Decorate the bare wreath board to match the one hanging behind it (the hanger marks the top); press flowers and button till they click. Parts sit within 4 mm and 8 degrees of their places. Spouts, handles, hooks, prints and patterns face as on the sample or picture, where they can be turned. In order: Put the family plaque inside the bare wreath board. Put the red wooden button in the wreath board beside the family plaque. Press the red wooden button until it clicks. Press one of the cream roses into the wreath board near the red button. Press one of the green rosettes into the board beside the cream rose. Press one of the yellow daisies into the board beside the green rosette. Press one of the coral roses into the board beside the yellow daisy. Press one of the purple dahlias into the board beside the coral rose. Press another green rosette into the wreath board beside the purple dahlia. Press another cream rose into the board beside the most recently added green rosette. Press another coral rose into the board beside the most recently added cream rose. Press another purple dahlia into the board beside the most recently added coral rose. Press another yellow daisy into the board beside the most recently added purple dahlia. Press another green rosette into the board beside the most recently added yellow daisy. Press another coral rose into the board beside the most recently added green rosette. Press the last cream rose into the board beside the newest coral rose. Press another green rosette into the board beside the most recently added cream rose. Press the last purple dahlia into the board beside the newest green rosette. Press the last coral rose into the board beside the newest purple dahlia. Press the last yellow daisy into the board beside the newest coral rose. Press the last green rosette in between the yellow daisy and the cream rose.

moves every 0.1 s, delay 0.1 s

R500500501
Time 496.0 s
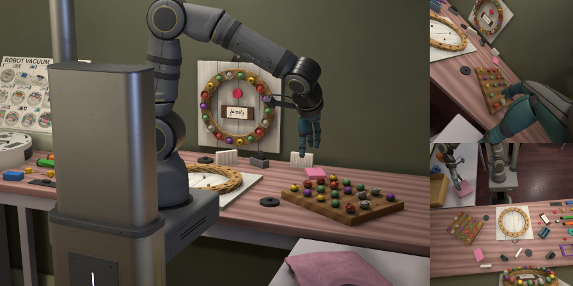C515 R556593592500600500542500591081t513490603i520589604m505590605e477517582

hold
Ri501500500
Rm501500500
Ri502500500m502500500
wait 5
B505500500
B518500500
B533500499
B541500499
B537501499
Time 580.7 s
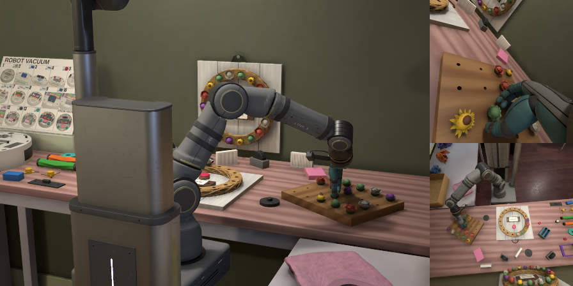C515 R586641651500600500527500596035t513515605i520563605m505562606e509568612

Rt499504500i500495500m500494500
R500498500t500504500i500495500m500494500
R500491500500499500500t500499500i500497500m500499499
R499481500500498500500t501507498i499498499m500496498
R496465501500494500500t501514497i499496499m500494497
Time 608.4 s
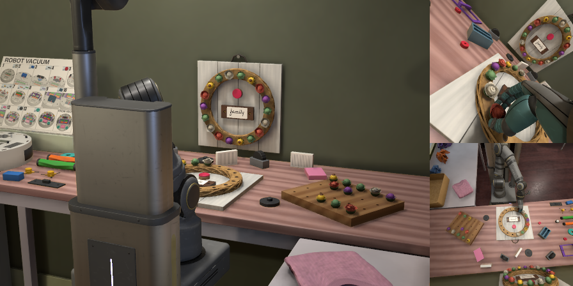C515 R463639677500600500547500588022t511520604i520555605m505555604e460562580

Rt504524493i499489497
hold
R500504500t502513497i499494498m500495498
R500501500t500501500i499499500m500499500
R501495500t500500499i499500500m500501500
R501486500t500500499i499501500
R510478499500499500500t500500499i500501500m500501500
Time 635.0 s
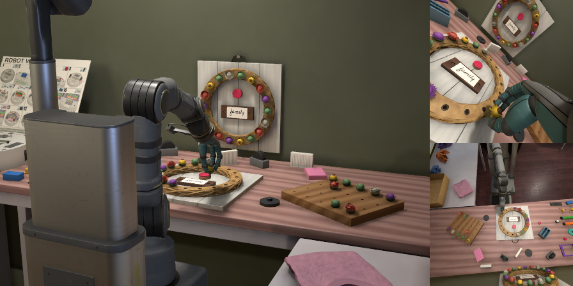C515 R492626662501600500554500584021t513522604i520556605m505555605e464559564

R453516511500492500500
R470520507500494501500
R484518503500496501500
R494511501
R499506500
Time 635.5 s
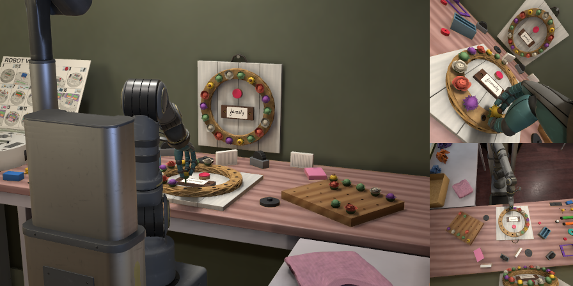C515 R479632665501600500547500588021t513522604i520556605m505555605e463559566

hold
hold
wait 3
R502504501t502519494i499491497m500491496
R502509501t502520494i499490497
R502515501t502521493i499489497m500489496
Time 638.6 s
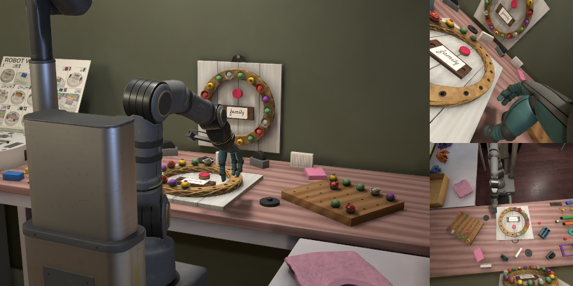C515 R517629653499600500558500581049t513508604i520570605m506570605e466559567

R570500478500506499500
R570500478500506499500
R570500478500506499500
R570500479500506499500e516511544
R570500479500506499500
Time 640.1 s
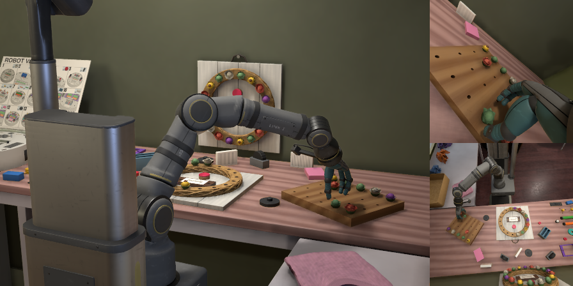C515 R583636632500600499575501566049t513508604i520570605m506570605e490573596

hold
hold
R500507500t500504500i500497500m500497500
R500515500t500506500i500495500m500495500
R500517500i500495500m500495500
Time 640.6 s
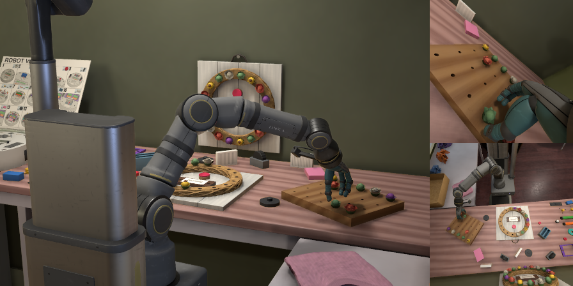C515 R583638632500600500575500566044t513511604i520567605m506568605e491574596

R500513500t500505500i500495500m500495500
R500507501501500500500t500504500i500495500m500495500
Rt500504500i500495500m500495500
R500501500t500503500i500495500m500495500
R500498500t500503500i500495500m500495500
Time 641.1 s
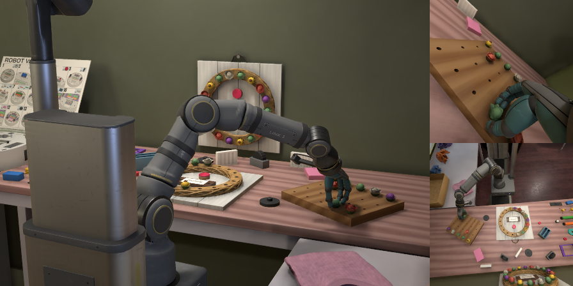C515 R583641632500600500575500566031t513517604i520560605m506560605e491574596

R500491500t500498500i500499500m500495500
R499481500500499500500t500499500i500499500m500499500
R496465501500497500500t500507499i500497499m500498499
R489455503500495500500t501514498i499494499m499496498
R473459509500494500500t501510499i499496499m500497499
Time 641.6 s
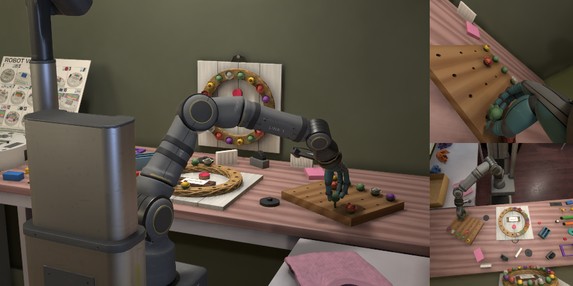C515 R582633633500600500574500568027t513518604i520558605m505558605e489572595

R456472515500494500500t501510498i499495499m500496498
R443486519500494500500
R436494522500494500500t500511497i499493498m500494498
R434498522499493501500t500513497i499492498m500493498
R434500522499493501500t500514497i499491498
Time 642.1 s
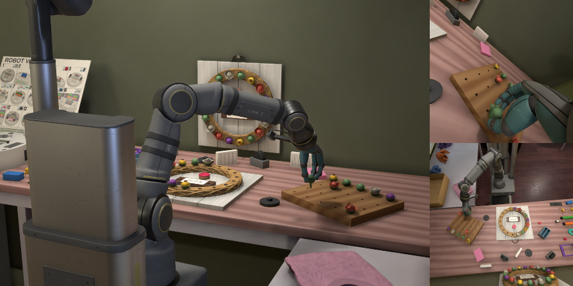C515 R561625640501600500568499574024t513520604i520556605m506557605e475563586

R434500522500493501500t501515496m499493498
R435500522500494500500m499493498
R434500522500494500500
R435500523500493500500
R434500523500493501500
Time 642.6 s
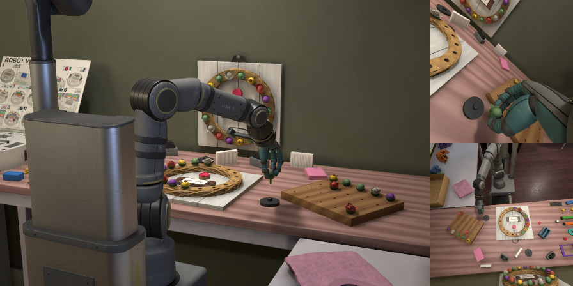C515 R534626649501600500561500579022t513521604i520555605m505556605e468559571

R435500522500493501500
R434500522500494501500
R434499522500494500500
R435499522500494500500
R436501521500494500500
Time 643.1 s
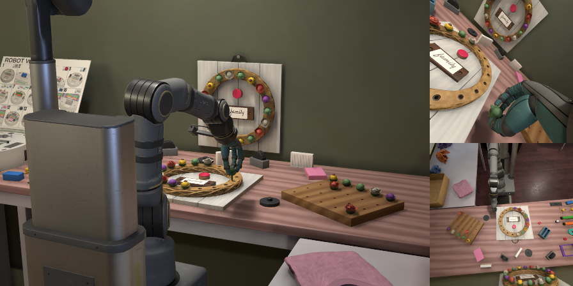C515 R508625658501600500554500584022t513521604i519555605m505556605e466559564

R444509519500494501500
R454517515500494501500
R471520510500495501500
R484517506
R494511502
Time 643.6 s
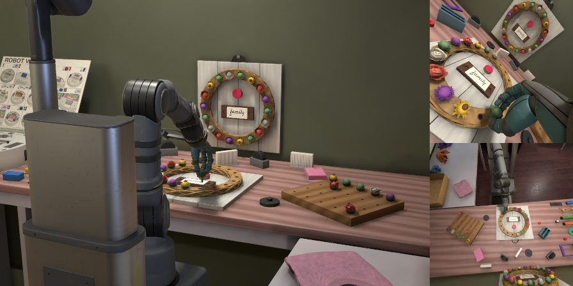C515 R491631663500600500547500588022t513521604i519555605m505556605e464559566

R499505501
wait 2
R501500500
hold
R501501501t501518495i499490497m500491497
R501504502t501520494
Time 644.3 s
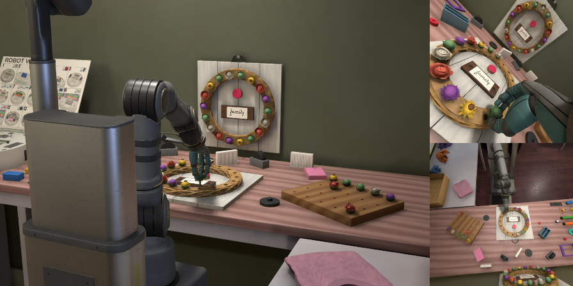C515 R490632664500600500547500588021t513521604i519555605m505555605e464559567

R501506503t501521494i499488497m500489497
R500507502m499489496
R500510501
R500514500
R501517500
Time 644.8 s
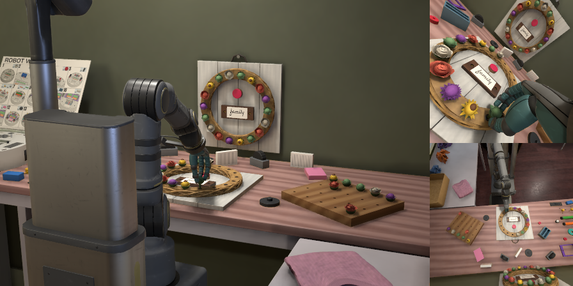C515 R490636664500600500547500588020t512522604i520554605m505555605e464559569

R501517500
R501513500
hold
hold
hold
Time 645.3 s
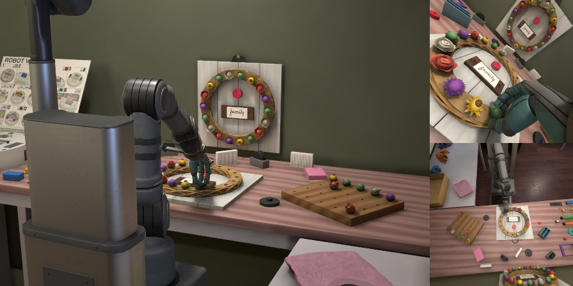C515 R490639664500600501547499588023t511519604i520554605m505555605e464559571

R501503501t502518495i499492497m500493497
R501499500t501507499i499497499m500497499
R501491500t500501500i499500500m500499500
R504482499500501500500t500500499i499500500m500501500
R516474494500503500500t500500499i500501500
R532471487500505500500t500500499i500501499m500501499
R548479480500507500500t500496500i500506500m500505500e507500485
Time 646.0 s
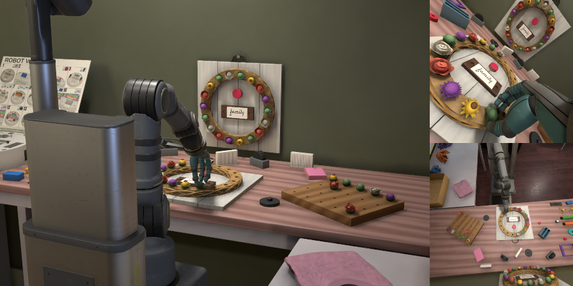C515 R492633663500600500548500588027t512517604i520556605m504557605e464559567

R559489475500507500500t501491500i500512500m500511500
R565495473500507500500i500512500m501512500
R568499471499507500500t501495501
R568500471499507500500
R568500471500507499500
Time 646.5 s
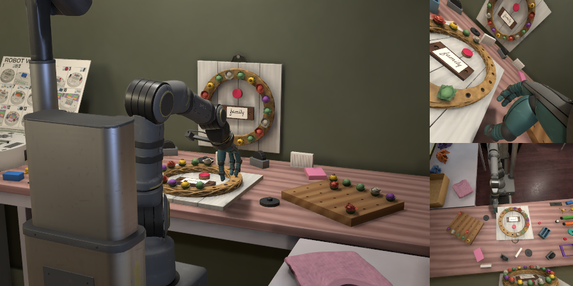C515 R516629653500600500556500583048t512509604i520569605m505570605e467559565

R569500471500508499500
R569500472500508499500
R569500471500508499500
R568500472500507499500
R568499471500507499500
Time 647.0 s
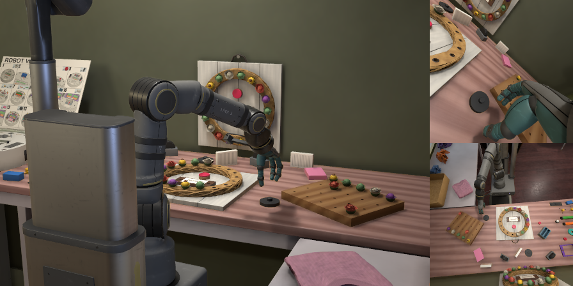C515 R543629642500600500565500576049t513509605i520570605m505570605e469560576

R568500472500507500500
R568500472500507500500
R568500472500507500500
R568500472500507499500
R566502472500507499500
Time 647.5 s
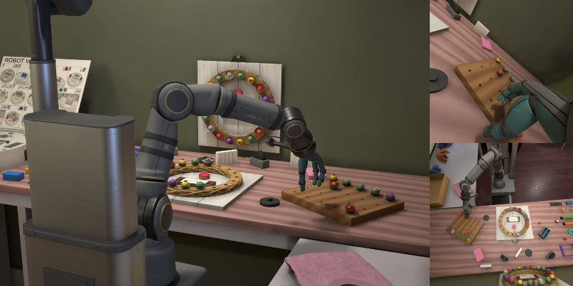C515 R570629630499600500572501569049t513509605i520570605m505570605e482567591

R558510475500507499500e542527516
R546518480501507500500
R529521487
R515518494500504499500
R506511498500502499500
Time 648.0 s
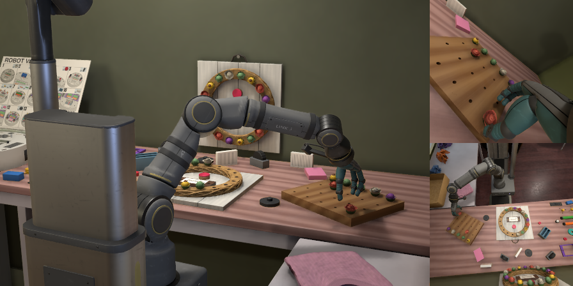C515 R590634621499600500578501563049t513509605i520570605m505570605e495576596

hold
R500502500
hold
hold
hold
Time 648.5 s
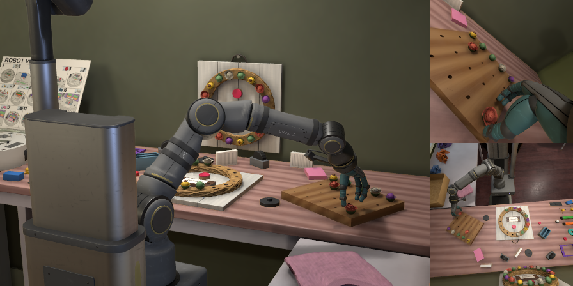C515 R591636621500600500579500562049t513509605i520570605m505570605e495576596

R500508500t500504499i500495500m500495500
R500514500
R500517500t500505500i500495500m500495500
R500513500t500505500i500495500m500495500
Ri500495500m500495500
Rt500504500i500495500m500495500
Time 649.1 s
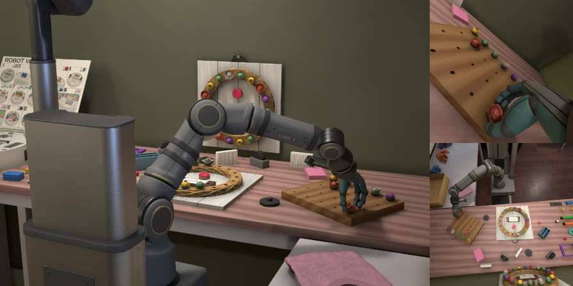C515 R591641621500600500579500562036t513515604i520563605m505563605e496577596

Rt500504500i500495500m500495500
R500498501t500504500i500495500m500495500
R500491500t500499500i500495500m500495500
R499480501500499500500t500503500i500499500m500499500
R496465502500497500500t501510498i499497499m500498499
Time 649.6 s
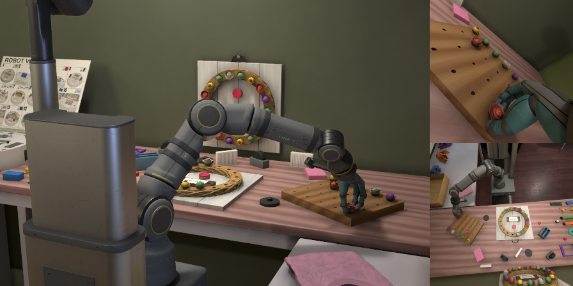C515 R591640621500600500579500562029t513516605i520557606m505557606e495576596

R489455505500496500500t501517496i499495498m500495498
R474459513500495500500t501517496i499493498m500494497
R457472521500495500500t501516496i499491498m500492497
R444486529500494500500m499492497e456476491
R438494531500494500500
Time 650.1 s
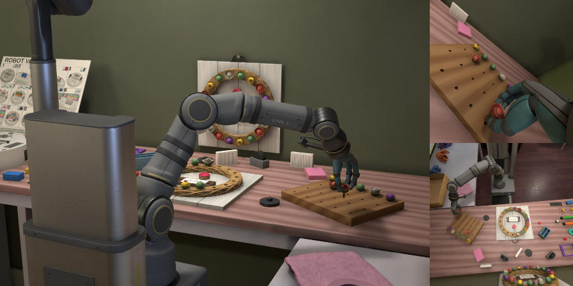C515 R582626626501600500575499566024t513521604i520557605m506557605e485569593

R436498532500494501500
R436500532500495501500
R436500532500495501500
R436501533500495501500
R436500533500494501500
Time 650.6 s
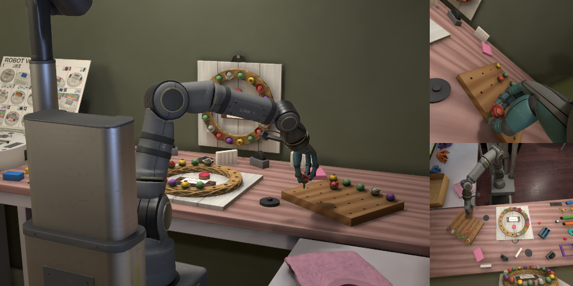C515 R556625639501600500570499571022t513521604i520556605m505556604e470562583

R436500533500494501500
R436500532500494500500
R436500532500494500500
R436500532500495500500
R436499532500495500500
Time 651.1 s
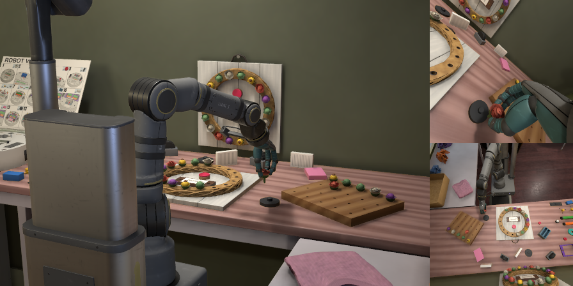C515 R531626652500600500564499577022t513522604i520556605m505556604e468559570

R436500532500495500500
R438501532500494501500
R445509528500494501500
R456516522500495501500
R472519514500496500500
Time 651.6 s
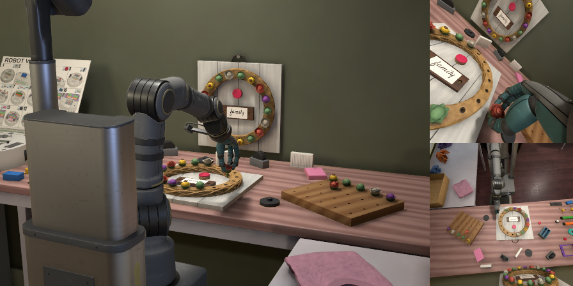C515 R506627664500600500558500582022t513522604i520556605m505556604e466559571

R486517507
R495512503
R499506501
hold
hold
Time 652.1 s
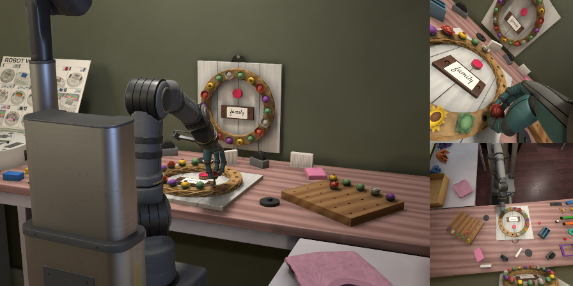C515 R501632667501600500556500583022t513522604i520556605m505556604e465559573

hold
R500502499t500518494i499491497m500492497
R499504499t500520494i499490497m500491497
R499506499t501520494i499489497m500490497
R499508499t502520494
R500512500
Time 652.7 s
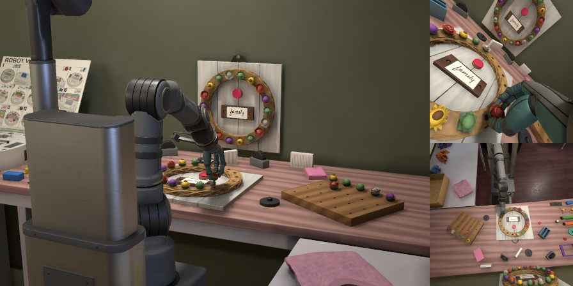C515 R500634667500600500556500583020t512522604i520555605m505555605e465559573

R501516500
R501517500
R501516500
R501511500
hold
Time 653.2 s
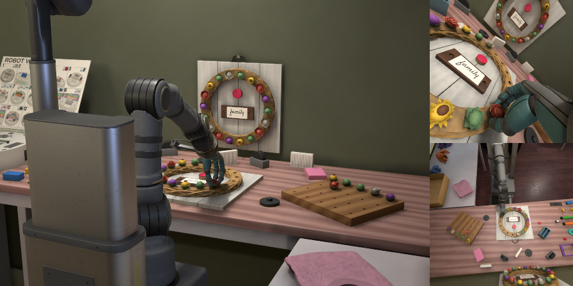C515 R500639667501600501556499583021t511522604i520555605m505555605e464560576

hold
Rt504522493
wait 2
R500503500t502512497i499494498m500494498
R500499500t500501500i500499500m500499500
R500492500t500499500i499500500m500501500
R500484500i500501500
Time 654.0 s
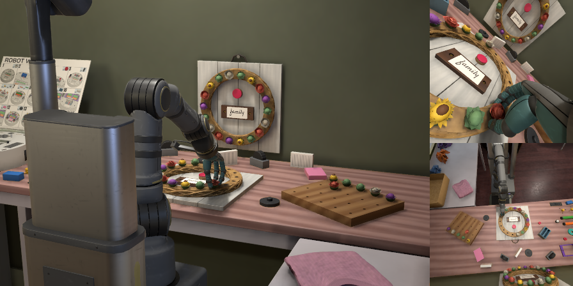C515 R500639667500600500556499583027t511518604i521557605m505558605e464560576

R500477500t500499500i500501500m500501500
R500473500t500499500i500502500m500501500
R500476500t501493500i500508500m500507500
R500481500t501491500i499511500m500511500
R500488500
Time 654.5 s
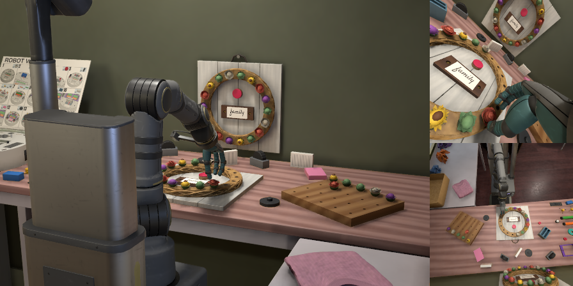C515 R500630667500600500556500583036t511514604i521563606m505563606e465559572

R501494500t501496500
hold
Ri500501500
hold
hold
B505500500
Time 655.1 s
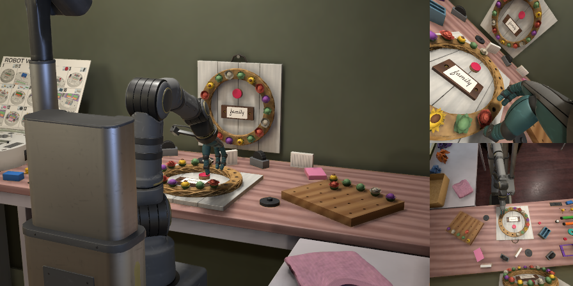C515 R500628667500600500556500583049t513508604i520570605m505570606e465559571

B517499500
B533499500
B545498499
B549498499
B543498499
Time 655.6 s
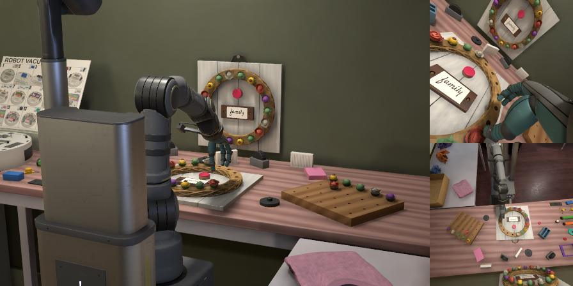C515 R507628679501600500556500583049t513508604i520570605m505570606e473559586

B529499500
hold
hold
hold
hold
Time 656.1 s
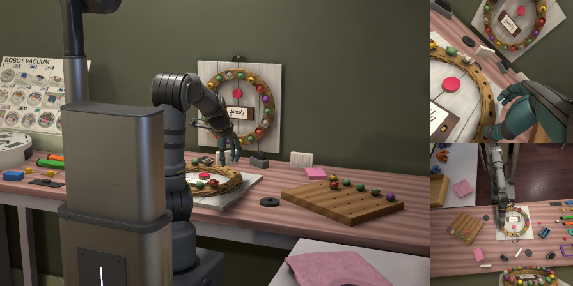C515 R511628688500600500556500583049t513508604i520570605m505570606e477559592

hold
hold
R509500497500501500500
R519500494500502500500
R536500490500505500500
